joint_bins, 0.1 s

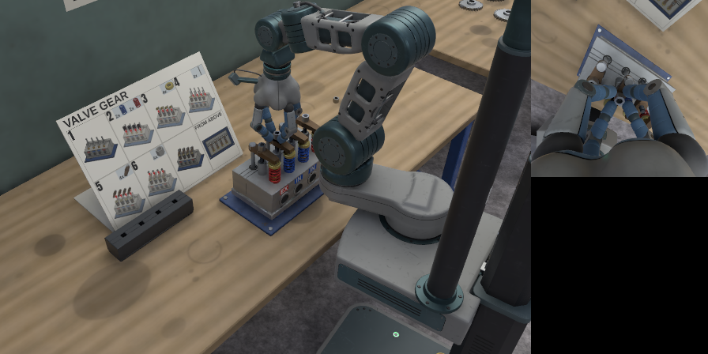R joints -13 21 -25 137 0 67 103, 422 7 194, 0 0 -100, -36 -93 0, 21, tips 0 -20 157, 21 0 157, 0 20 157, -20 0 157. Torso joints 587. Base. Camera -172 883 996, 43 -61 -67, -82 -58 -1

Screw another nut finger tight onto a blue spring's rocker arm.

134 116 126 130 129 129 89 37 128 128 128 128 128 128 128 129 128 128 128 127 128 128 128 128
